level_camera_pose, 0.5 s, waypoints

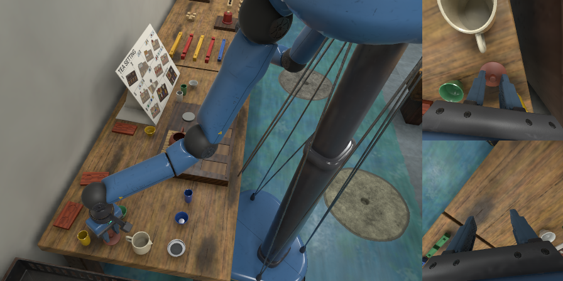R 194 868 1300, 0 100 -1, -70 0 -72, 64. L -254 949 450, 0 100 0, -63 1 -78, 28. Base. Camera 985, 6 73 68, 100 -8 0
R548717575500600499430500428064 L436737363500600500437501422028 B500500500

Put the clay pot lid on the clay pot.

L436739363500600500437500422009
